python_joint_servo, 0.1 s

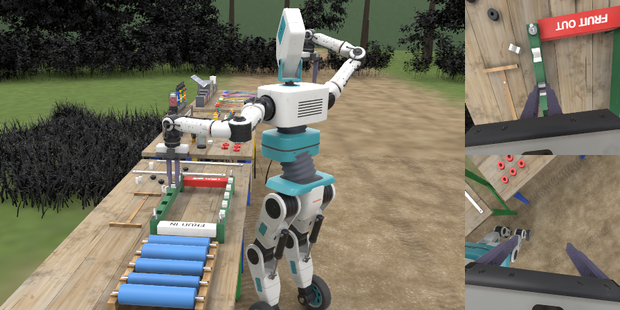R joints 9 130 19 97 -45 108 -162, 310 -403 427, 0 0 -100, 0 -100 0, 128. L joints 96 132 -96 111 86 -90 -66, 131 611 91, 0 0 -100, -70 -71 0, 17. Torso joints 370. Base. Camera -1280 1467 721, 73 -61 -29, -64 -77 1
right.servo_j([0.152, 2.265, 0.325, 1.685, -0.785, 1.887, -2.832])
right.gripper.move(0.128)
left.servo_j([1.670, 2.303, -1.678, 1.929, 1.499, -1.566, -1.146])
left.gripper.move(0.017)
torso.move(0.370)
base.move(0.000, 0.000, 0.000)

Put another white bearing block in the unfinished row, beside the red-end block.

left.servo_j([1.670, 2.304, -1.678, 1.930, 1.499, -1.566, -1.146])
left.gripper.move(0.029)
